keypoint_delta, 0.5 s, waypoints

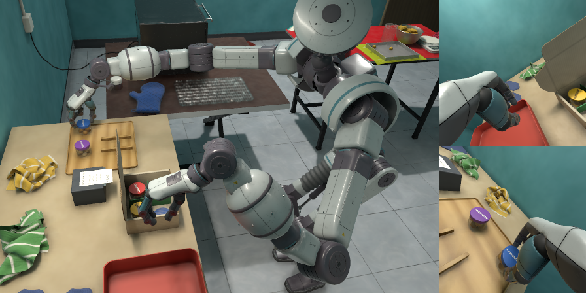R -552 988 1394, -2 100 3, -79 0 -61, 34, tips 21 20 153, 21 95 154, 9 54 86. L -119 801 707, -16 99 -4, 96 17 22, 22, tips 22 -37 153, 30 -79 154, 6 -80 155. Base. Camera 1047, 3 62 79, 100 -5 0

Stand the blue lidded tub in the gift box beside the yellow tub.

R500476500488500491512500509t500510499i501491499m500500495 L500500500496499499504501501t500499500i500501500m500500500 B500500500
